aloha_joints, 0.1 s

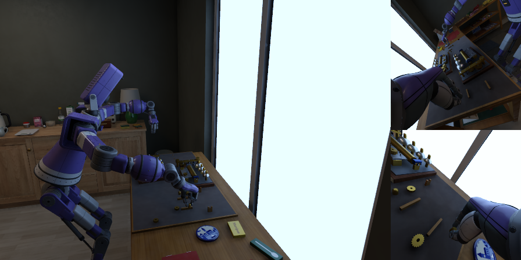R joints 100 71 -92 74 97 -34 -12, 567 -457 71, 1 0 -100, 98 18 1, 3, tips 15 33 124, 16 57 126, 7 45 64, -10 42 56. L joints 121 73 -95 68 128 -86 -87, 473 432 205, 0 0 -100, -17 99 0, 0, tips 15 -41 124, 23 -50 125, 6 -50 125, -10 -41 61. Torso joints 416. Base. Camera 317 -1503 748, 25 93 -27, 97 -26 0
[2.111, 1.279, -1.657, 1.192, 2.241, -1.505, -1.515, 0.00, 0.015, -0.041, 0.124, 0.023, -0.050, 0.125, 0.006, -0.050, 0.125, -0.010, -0.041, 0.061, 1.743, 1.237, -1.599, 1.295, 1.685, -0.595, -0.203, 0.03, 0.015, 0.033, 0.124, 0.016, 0.057, 0.126, 0.007, 0.045, 0.064, -0.010, 0.042, 0.056, 0.416, 0.000, 0.000, 0.000]

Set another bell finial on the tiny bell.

[2.110, 1.279, -1.657, 1.191, 2.241, -1.505, -1.515, 0.00, 0.015, -0.045, 0.123, 0.023, -0.048, 0.124, 0.006, -0.048, 0.124, -0.010, -0.041, 0.061, 1.836, 1.261, -1.687, 1.473, 1.522, -0.599, 0.015, 0.00, 0.016, 0.044, 0.121, 0.018, 0.047, 0.122, 0.007, 0.044, 0.064, -0.010, 0.042, 0.056, 0.416, 0.000, 0.000, 0.000]
